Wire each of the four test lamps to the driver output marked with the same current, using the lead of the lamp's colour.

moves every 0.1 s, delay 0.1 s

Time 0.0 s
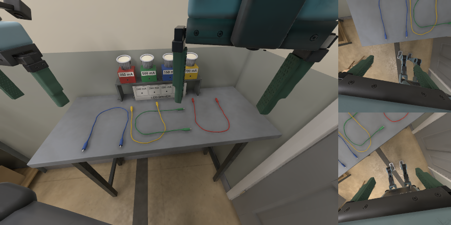C542 R522526286499600499598500479110e590506273 L436535301500600501598500479110e375496257 E512543

hold
B501502502
B502506507
B503512514
B505518521
B507524526
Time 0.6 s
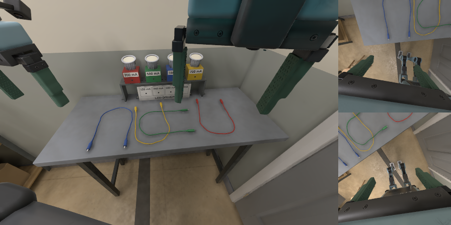C542 R522526286499600499598501479110e591506272 L436535301500600501598500479110e376496258 E512543

B508528531
B509531535
B509533538
B510535540
B510536540
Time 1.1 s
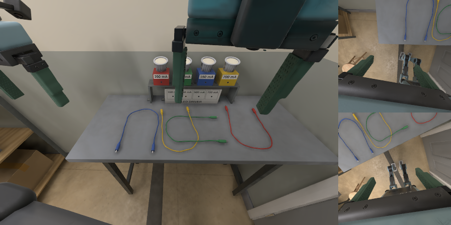C542 R522526286499600499598500479110e593506271 L436535301500600501598500479110e378496258 E512543

B509535539
B509532536
B508529533
B507525529
B506520523
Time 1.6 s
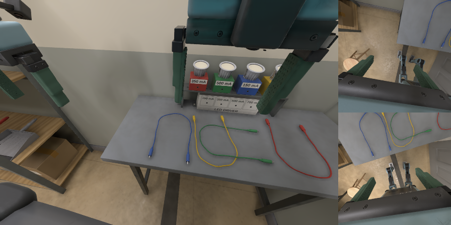C542 R522526286500600499598500479110e592506272 L436535301501600501598500479110e377496258 E512543

B505515517
B503509511
hold
hold
hold
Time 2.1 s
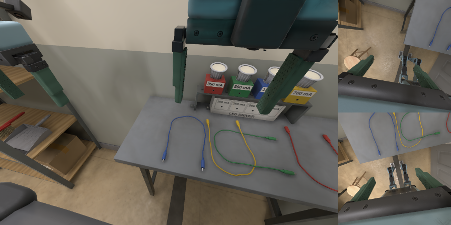C542 R523526286500600499598500479110e590506273 L436535301501600501598500479110e375496257 E512543

hold
hold
R503503502500502500460
R510507504501505499460e512496493
R523515509504511499460e526490483
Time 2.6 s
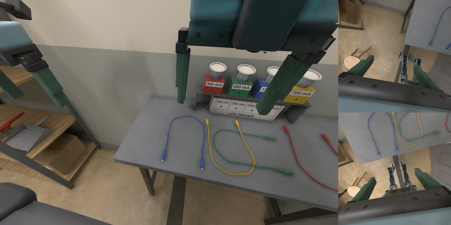C542 R524527286500600499597500477099e591506273 L436535301500600501598500479110e375496257 E512543

R535523514506518498460e538487473
R544530518506522498460e540494473
R548533520506524497465e537507479
R549534520506525496500e532515484
R549535520506525495500e528517486
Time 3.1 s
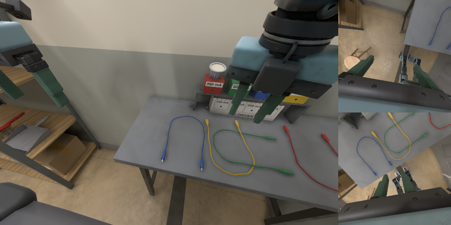C542 R545542295506599509582500443028e609504262 L436535301500600501598500479110e375496257 E512543

R549534520506525495500e524516487
R548534520505525495500
R548535520504525494500
R548535520504524493500
R549535520503525493500
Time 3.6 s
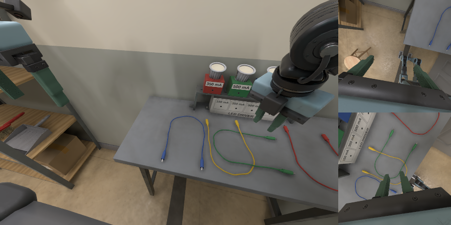C542 R571561306522597511547500412028e622514256 L436535301500600501598500479110e375496257 E512543

R549535520503525493500
R548536519502524493500e503514502
R547536519501524492500
R545535519501523493500
R541535518500521494500
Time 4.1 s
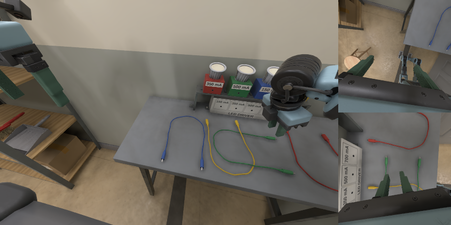C542 R598581317538593500501499400028e625523256 L436535301500600501598500479110e375496257 E512543

R532530514500517495500
R521524509500511496500
R510515505500505498500
R503508502
R500503501
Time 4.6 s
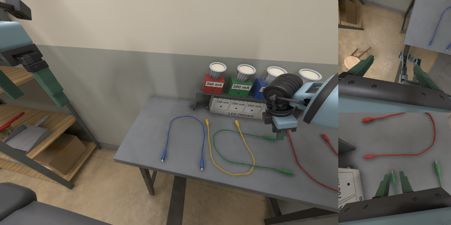C542 R611594322543590490479500402028e623531260 L436535301500600501598500479110e375496257 E512543

hold
hold
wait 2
E491502
E468509
E436517
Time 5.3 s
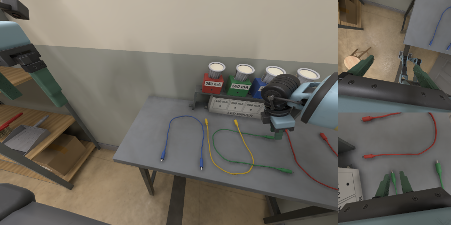C542 R609595324543590491481500402028e622531263 L435535300500600501598500481110e375496255 E511543

E408524
E396527
E405525
E434517
hold
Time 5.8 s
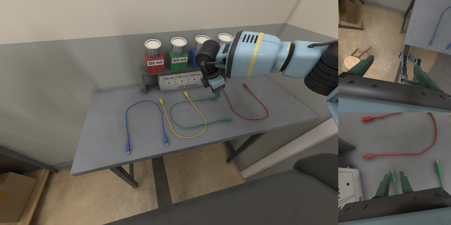C549 R555592363542590512527500404028e595529314 L411533263500600501596500527110e377494195 E484550

hold
hold
hold
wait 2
R498503502
R497507503501501500500
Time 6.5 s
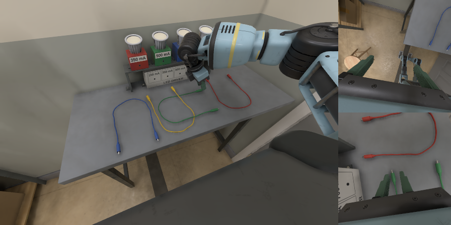C551 R544592367541590515535500406028e588528321 L408532255500600501594500535110e381494185 E480551

R496512504
R497514504
R498514502
R500512500
R500508500
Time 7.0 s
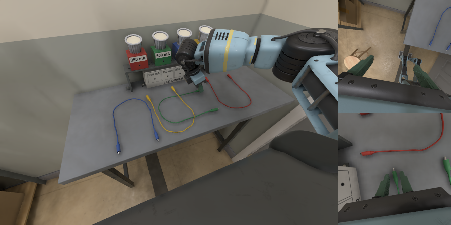C551 R542598369541590515534500406028e585531322 L408532255500600501594500535110e381494185 E480551

R500504500
hold
hold
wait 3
R500502500500500500472
hold
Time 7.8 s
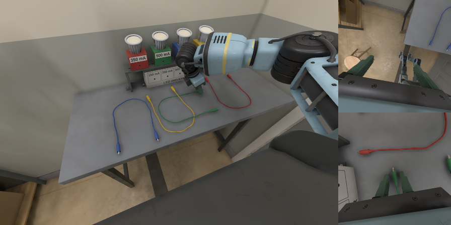C551 R542600369541590515534500406027e585532322 L408532255500600501594500535110e381494185 E480551

hold
R500502502500500500500
hold
hold
hold
R500497500
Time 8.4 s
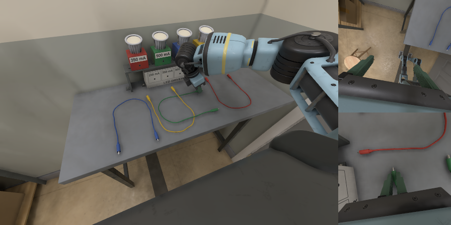C551 R542600369542590515534500406011e584533323 L408532255500600501594500535110e381494185 E480551

R500491500500498500500
R497480500500490500500
R493473500500480500500
R490476500500472500500e512483496
R488485499500467499500e512486495
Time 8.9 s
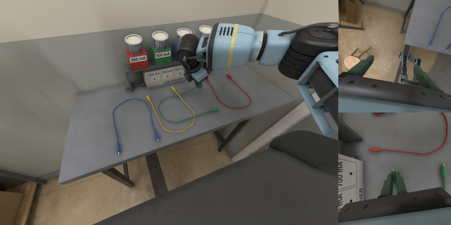C551 R540591369537590524553501415011e587529322 L408532255500600501594500535110e381494185 E480551

R488491500500465499500
R487495500500465500500
R487496500500465500500
R487497500500465500500
R487498502500465500500
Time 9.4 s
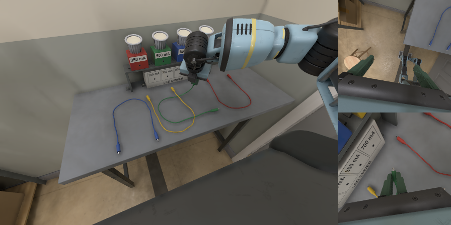C551 R533587368515589542594500466011e595525319 L408532255500600501594500535110e381494185 E480551

R486499504500465499500
R485501508500466499500
R484503512499469500500e503503499
R486505518499478500500e496502502
R488506520500487500500
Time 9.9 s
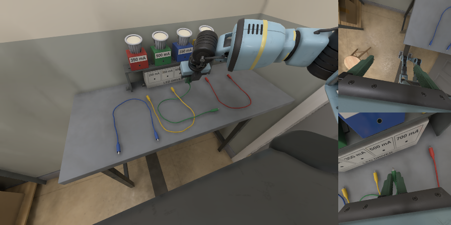C551 R525587373488590543596500527011e601526317 L408532255500600501594500535110e381494185 E480551

R493505515501494500500
R497503508
R499501503500500500500
hold
hold
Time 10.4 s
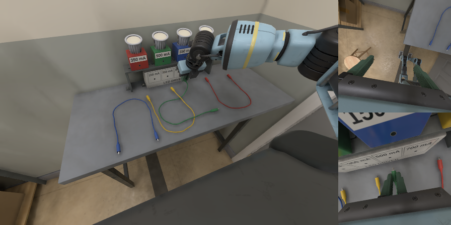C551 R522589378484589542594500534011e598528318 L408532255500600501594500535110e381494185 E480551

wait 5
R501500500
hold
hold
hold
R499499503500499500500
R497499505
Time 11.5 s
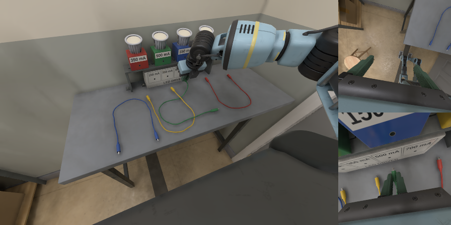C551 R523589378484589542594500534011e598528318 L408532255500600501594500535110e381494185 E480551

R496499506
R497499506
R497499506499499500500
R497500506
R498500507
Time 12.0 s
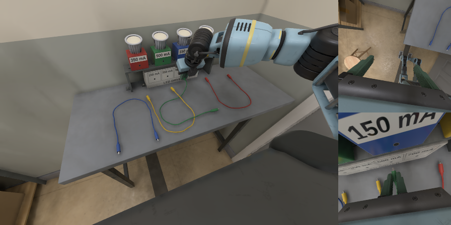C551 R521589382484590541593500536011e595528319 L408532255500600501594500535110e381494185 E480551

R498500507
R497500506
R497500505
R498499506
R499499506501500500500
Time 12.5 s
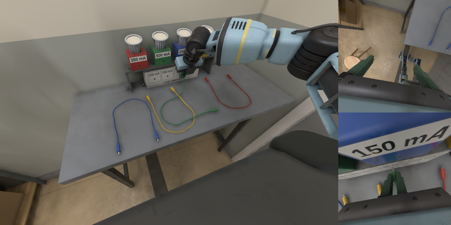C551 R519589385484590541593501536011e592528320 L408532255500600501594500535110e381494185 E480551

R498499507502500500500
R498498508
R498498509502500501500
R498498510
R498498508
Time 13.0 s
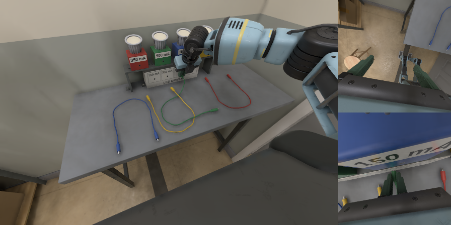C551 R519589387484590541593500536011e590529321 L408532255500600501594500535110e380494186 E480551

hold
hold
R499498505502500500500
R500499502501500500500
R500499500
R500500499500500500500
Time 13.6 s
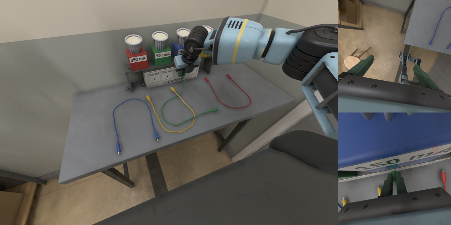C551 R519589387484590541593500536011e590529321 L408532255500600501594500535110e381494185 E480551

hold
R500500499
hold
hold
R500500499499500500517
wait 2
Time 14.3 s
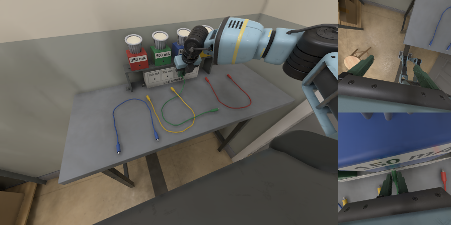C551 R519589387484590540593500536022e590529321 L408533255500600501594500535110e381494185 E480551

hold
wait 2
R501497497
R502492492
R501484481499499499500
R496480470497498498500
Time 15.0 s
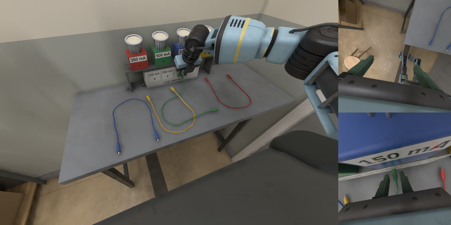C551 R519587385484590540593500536028e592528320 L408533255500600501594500535110e381494185 E480551

R481493470493496497500e490489501
R468511477491495496500
R471521487492496497500
R483523493495498498500
R494517497
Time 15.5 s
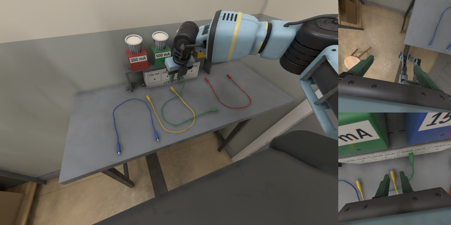C551 R509587372487595529591500542028e585526322 L408533255500600501594500535110e381494185 E480551

R498508499
R500503500
hold
hold
hold
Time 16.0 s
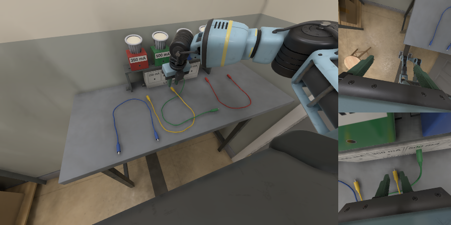C551 R507592372487595527590500543028e583528322 L408533255500600501594500535110e381494185 E480551

hold
R500506500500499500500
R500512499
R501516498499499500500
R501516498499499500500
R501512499
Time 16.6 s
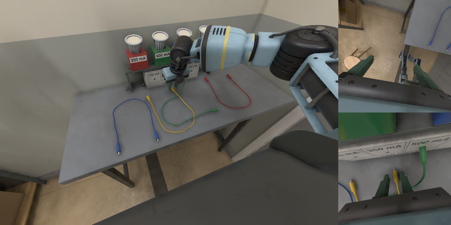C551 R508598371487596526590500544028e583530322 L408533255500600501594500535110e381494185 E480551

R501506499
hold
R500501500
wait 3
R500500500500500500472
hold
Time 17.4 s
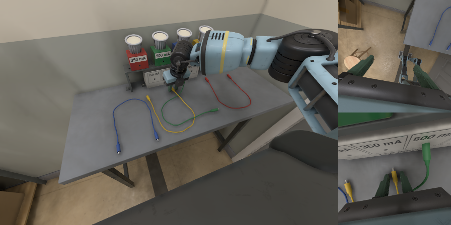C551 R508600371487596526590500544028e583532323 L408533255500600501594500535110e381494185 E480551

hold
hold
hold
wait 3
R500495500
R501488500
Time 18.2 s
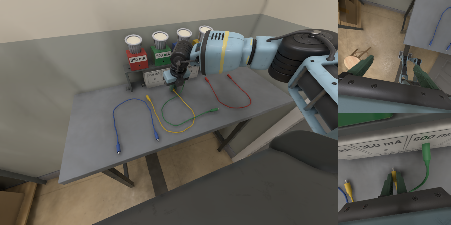C551 R508600371487596526590500544011e583532323 L408533255500600501594500535110e381494185 E480551

R506473500
R513459501501501501500
R526454503503502502500e525478491
R538459505504503502500
R548477507505504502500
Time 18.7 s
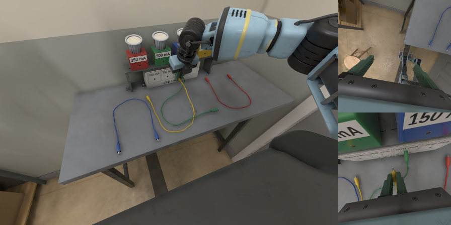C551 R516582372486594530591500543011e590524320 L408533255500600501594500535110e381494185 E480551

R552498509506505502500
R546518515506505502500
R534529521505504502500
R516526525503502501500
R501516525
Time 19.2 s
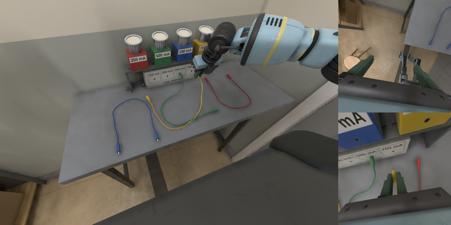C551 R539586380485591540594500535011e609528313 L408533255500600501594500535110e380494185 E480551

R496508517
R497503508
R499501503
R500500501
hold
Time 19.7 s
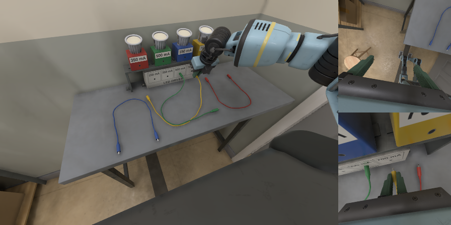C551 R538590387485590540594500535011e605530315 L408533255500600501594500535110e381494185 E480551

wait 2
R499500502
R498500504e494496503
R497500505
R497499506
R497500506
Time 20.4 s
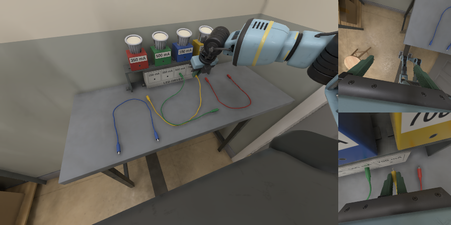C551 R537590388485590540594500535011e604529316 L408533255500600501594500535110e381494185 E480551

R497500506
R498500506
R498500505
R498499505
R498499506501500500500
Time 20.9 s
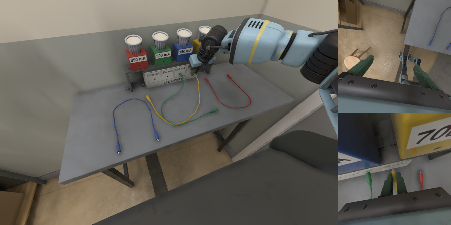C551 R535590391485590540594500535011e601530317 L408533255500600501594500535110e381494185 E480551

R498499507
R497498508502499501500
R496498509
R495498510
hold
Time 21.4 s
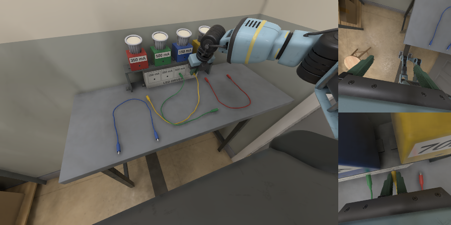C550 R535590393485590540593500536011e598530319 L408533255500600501594500535110e380494186 E480551

hold
hold
hold
R498499504502500501500
R499499502501500501500
R500499500500500500500
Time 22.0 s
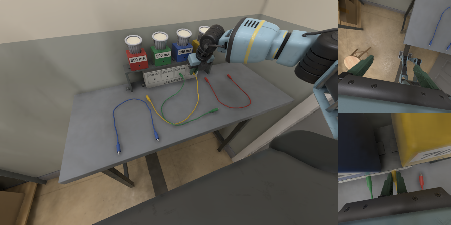C551 R535590394485590540594500535011e598530319 L408533255500600501594500535110e380494186 E480551

R500500499
R500500499500500500500
hold
hold
R500500499499500500517
hold
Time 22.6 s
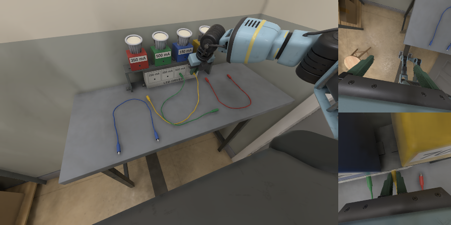C551 R535590394485590540594500535011e598530318 L408533255500600501594500535110e381494185 E480551

hold
hold
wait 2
R502496497
R505492492
R514484486501502500500
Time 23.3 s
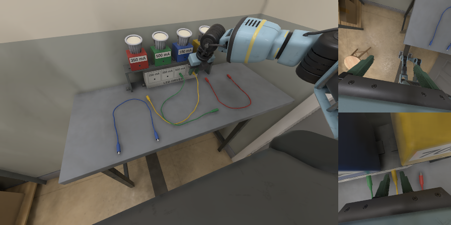C551 R535589393485591539594500535028e599530318 L408533255500600501594500535110e381494185 E480551

R525480483501504500500
R537492496501508500500
R543509511501510500500
R534521515500508500500
R520523510500505500500
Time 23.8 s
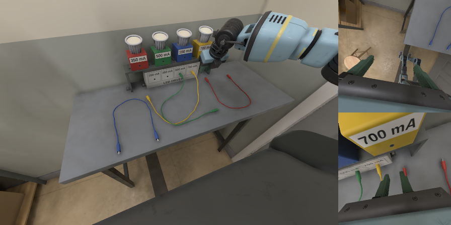C551 R550585390489590543597500525028e611529312 L408533255500600501594500535110e380494185 E480551

R508516504
R502508501
hold
R500501500
R500501500
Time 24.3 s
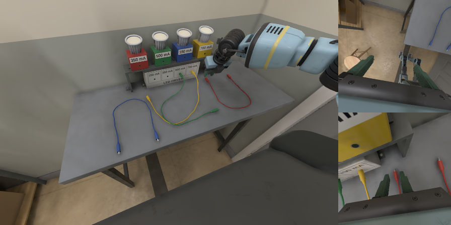C551 R556592393491590543598500521028e612532312 L408533255500600501594500535110e381494185 E480551

hold
hold
hold
R500506500e500500500
R500512500500499501500e500500500
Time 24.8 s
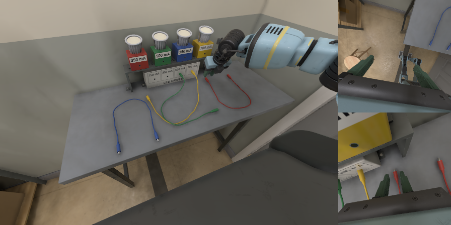C551 R556593393491590543598500521028e612532312 L408533255500600501594500535110e381494185 E480551

R500516500500498501500e500503500
R501516500e500507501
R501513500500499500500e500505500
R500507500e500503500
hold
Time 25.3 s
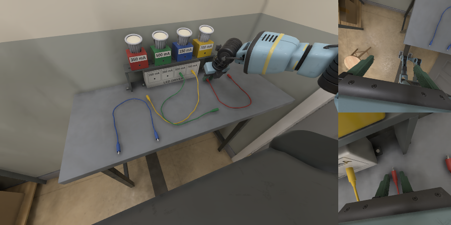C551 R556600393489590543597501523028e612534312 L408533255500600501594500535110e381494185 E480551

R500504499
hold
hold
hold
R500502500500500499472
hold
